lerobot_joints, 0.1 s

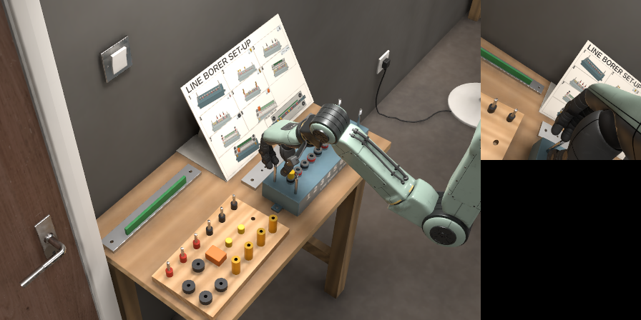R joints -2 1 125 -13 -89 16, 549 -10 170, 2 -2 -100, 95 -31 3, 22, tips 19 35 149, 30 76 150, 9 77 150, -13 48 80. Torso joints 721. Base. Camera 71 1035 1426, 33 -59 -73, -87 -49 0
{"j1.pos": -2.5, "j2.pos": 0.5, "j3.pos": 124.9, "j4.pos": -13.3, "j5.pos": -88.9, "j6.pos": 16.0, "grip.pos": 19, "thumb_x.pos": 19.1, "thumb_y.pos": 35.5, "thumb_z.pos": 148.5, "index_x.pos": 30.4, "index_y.pos": 75.9, "index_z.pos": 150.3, "middle_x.pos": 8.5, "middle_y.pos": 76.6, "middle_z.pos": 150.0, "ring_x.pos": -13.1, "ring_y.pos": 48.3, "ring_z.pos": 79.6, "t1.pos": 721.0, "forward.pos": 0.0, "left.pos": 0.0, "turn_left.pos": 0.0}

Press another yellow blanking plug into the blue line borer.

{"j1.pos": -9.3, "j2.pos": 3.1, "j3.pos": 121.6, "j4.pos": -15.8, "j5.pos": -90.2, "j6.pos": 20.6, "grip.pos": 19, "thumb_x.pos": 19.2, "thumb_y.pos": 35.6, "thumb_z.pos": 148.5, "index_x.pos": 30.3, "index_y.pos": 75.9, "index_z.pos": 150.4, "middle_x.pos": 8.6, "middle_y.pos": 76.7, "middle_z.pos": 149.9, "ring_x.pos": -13.1, "ring_y.pos": 48.3, "ring_z.pos": 79.7, "t1.pos": 721.0, "forward.pos": 0.0, "left.pos": 0.0, "turn_left.pos": 0.0}
